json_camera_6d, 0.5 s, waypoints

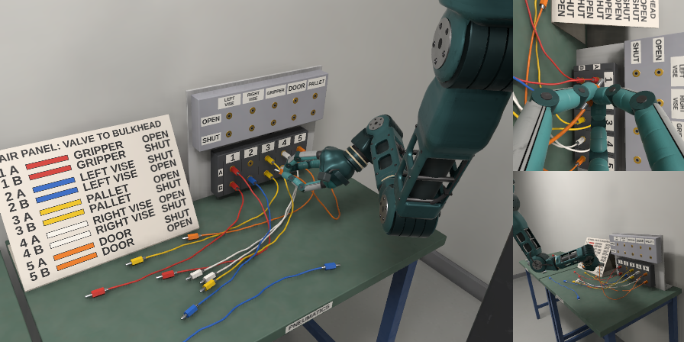R 75 -2 1121, -89 7 44, 6 -96 27, 0, tips 0 -10 151, 0 0 147, -12 7 151. Base. Camera 739, 5 -86 -50
{"arm": {"position": [0.075, -0.002, 1.121], "rotation": [-0.443, -0.267, -0.856, 0.062, -0.961, 0.268], "gripper": 0.000, "thumb": [0.000, -0.010, 0.151], "index": [0.000, 0.000, 0.147], "middle": [-0.012, 0.007, 0.151]}, "base": [0.000, 0.000, 0.000]}

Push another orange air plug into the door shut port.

{"arm": {"position": [0.121, -0.101, 1.175], "rotation": [-0.603, -0.588, -0.539, 0.392, -0.807, 0.442], "gripper": 0.001, "thumb": [0.000, 0.006, 0.142], "index": [-0.011, -0.006, 0.138], "middle": [0.006, -0.004, 0.138]}, "base": [0.000, 0.000, 0.000]}
